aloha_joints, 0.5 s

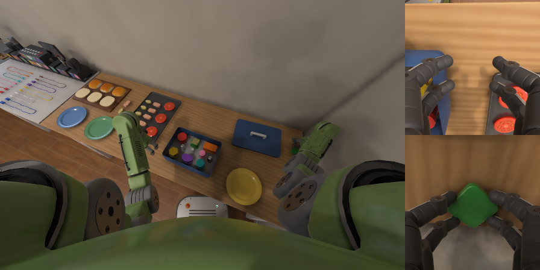R joints 48 31 11 45 146 102 115, 432 -601 19, -1 -5 -100, 97 -25 0, 38, tips 19 -26 146, 18 28 146, -18 27 146, -18 -25 146. L joints 18 -19 45 89 115 154 -16, 408 301 125, 0 0 -100, 40 92 0, 48, tips 19 32 147, 18 -32 147, -18 -32 147, -18 32 146. Torso joints 749. Base. Head 0 60. Camera 99 -2 818, 49 0 -87, 0 -100 0
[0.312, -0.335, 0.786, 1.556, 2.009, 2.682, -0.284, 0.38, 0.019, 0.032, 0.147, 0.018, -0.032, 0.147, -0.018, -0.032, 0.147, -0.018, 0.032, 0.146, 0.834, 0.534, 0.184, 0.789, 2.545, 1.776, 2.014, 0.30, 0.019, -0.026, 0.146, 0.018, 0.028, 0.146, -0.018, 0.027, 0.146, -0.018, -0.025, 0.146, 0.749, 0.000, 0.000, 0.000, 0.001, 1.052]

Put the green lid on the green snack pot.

[0.311, -0.335, 0.786, 1.556, 2.009, 2.682, -0.284, 0.38, 0.019, 0.031, 0.146, 0.018, -0.032, 0.146, -0.018, -0.032, 0.147, -0.018, 0.032, 0.147, 0.739, 0.266, 0.416, 1.025, 2.392, 2.073, 1.681, 0.16, 0.019, -0.018, 0.144, 0.018, 0.015, 0.143, -0.018, 0.013, 0.143, -0.018, -0.013, 0.142, 0.749, 0.000, 0.000, 0.000, 0.001, 1.052]
